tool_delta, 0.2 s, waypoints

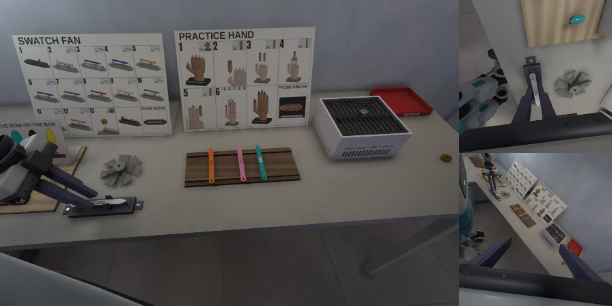R 414 95 35, -37 64 68, 69 -29 66, 128. L -336 470 268, 41 91 3, -8 0 100, 19. Base. Head 17 49. Camera 518, 0 75 66, 100 0 0

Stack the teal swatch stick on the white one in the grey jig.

R500500500 L493501489500500499500 B500500500
